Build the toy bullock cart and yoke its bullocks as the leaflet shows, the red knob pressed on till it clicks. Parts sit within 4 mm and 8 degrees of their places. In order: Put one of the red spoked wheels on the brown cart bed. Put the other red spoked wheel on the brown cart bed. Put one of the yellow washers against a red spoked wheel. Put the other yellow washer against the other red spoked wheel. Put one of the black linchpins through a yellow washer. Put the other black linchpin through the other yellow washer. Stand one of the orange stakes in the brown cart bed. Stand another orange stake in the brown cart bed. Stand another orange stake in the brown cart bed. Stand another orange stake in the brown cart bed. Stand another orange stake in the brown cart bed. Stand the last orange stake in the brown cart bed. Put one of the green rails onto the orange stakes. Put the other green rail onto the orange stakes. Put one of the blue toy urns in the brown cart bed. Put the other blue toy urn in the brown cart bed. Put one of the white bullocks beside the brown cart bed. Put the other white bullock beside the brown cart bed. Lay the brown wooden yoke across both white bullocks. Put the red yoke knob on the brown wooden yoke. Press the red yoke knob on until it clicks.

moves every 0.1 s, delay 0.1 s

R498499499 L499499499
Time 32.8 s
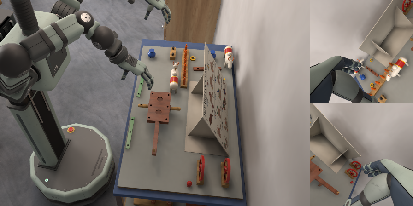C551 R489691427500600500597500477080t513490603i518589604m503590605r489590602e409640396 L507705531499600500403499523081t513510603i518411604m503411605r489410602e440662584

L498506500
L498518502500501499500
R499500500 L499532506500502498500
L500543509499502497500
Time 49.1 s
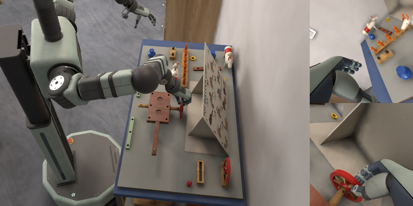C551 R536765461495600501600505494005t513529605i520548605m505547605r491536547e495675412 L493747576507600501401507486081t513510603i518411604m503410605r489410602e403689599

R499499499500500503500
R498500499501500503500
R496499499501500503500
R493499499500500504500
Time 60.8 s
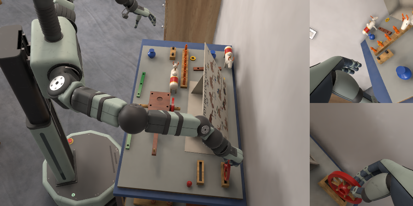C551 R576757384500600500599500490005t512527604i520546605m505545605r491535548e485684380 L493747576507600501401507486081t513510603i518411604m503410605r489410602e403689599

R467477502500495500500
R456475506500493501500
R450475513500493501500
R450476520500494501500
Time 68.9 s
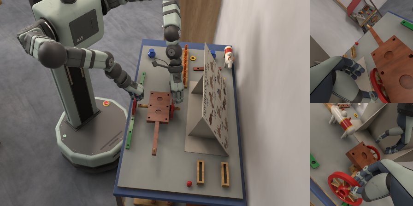C551 R485764467494600501600506493005t512527604i520546605m504545605r491536547e419670437 L525760462499600500484500599045t513489604i518432605m504431605r490431602e520678549

L499503498t500496500i500505500m500505500r500505500
Lt500496500i500505500m500505500r500505500
L499499501t500496500i500505500m500505500r500505500
Lt500496500i500505500m500505500r500505500
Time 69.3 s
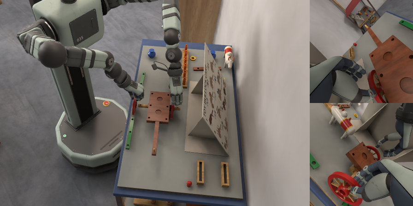C551 R485764467494600500600506493005t512527604i520546605m504545605r491536547e419670437 L525761462499600500484500599034t513485604i517438605m504437605r490437602e520678548

Lt500496500i500505500m500505500r500505500
Lt500496500i500505500m500505500r500505500
L500499502t500496500i500505500m500505500r500505500
Lt500496500i500505500m500505500r500505500
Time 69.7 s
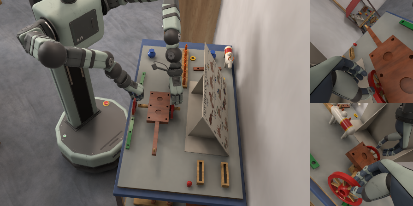C551 R485764467494600500600506493005t512527604i520546605m504545605r491536547e419670437 L525761462500600500484500599024t513480604i517444605m504443605r490443602e520678549

Lt500496500i500505500m500505500r500505500
Lt500496500i500506500m500505500r500505500
Lt500495500i500506500m500505500r500505500
Lt500495500i500506500m500505500r500505500
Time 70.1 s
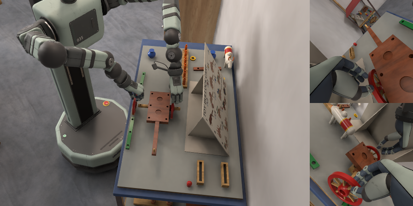C551 R485764467494600500600506493005t512527604i520546605m504545605r491536547e419670437 L525761462500600500484500599013t513476605i517451606m504449605r490449602e520678549

Lt500495500i500506500m500505500r500505500
Lt500495500i500506500m500505500r500505500
Lt499495500m500505500r500505500
R500500500500499500500 L498501501t499495500m500505500r500504500
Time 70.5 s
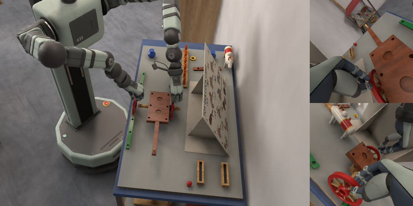C551 R485764467494600500600506493005t512527604i520546605m504545605r491536547e419670437 L525761462500600500484500599001t513470605i518457606m504455606r490455602e520678549

R501500500 L498504501t500495500
R503500499500498499500 L498506501501500501500t500494500
R504500500500498498500 L498506502t501495498i500501499m500501499
R503500499500499498500 L497505502
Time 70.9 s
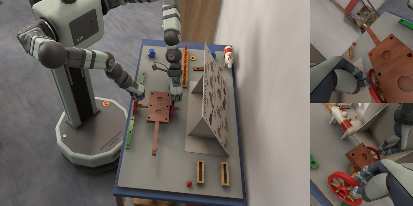C551 R486764467495600500600505495005t512527604i520546605m504545605r491536547e419671436 L525762462499600501484499599000t512467605i517459605m504459605r490458602e520679548

R502499500500500497500 Lt501496498
R501499500500500497500 Lt502488496i500505498m500502499
R500499500500500497500 Lt502486496
R500499500500500497500e498505496 Li499505498m500502499
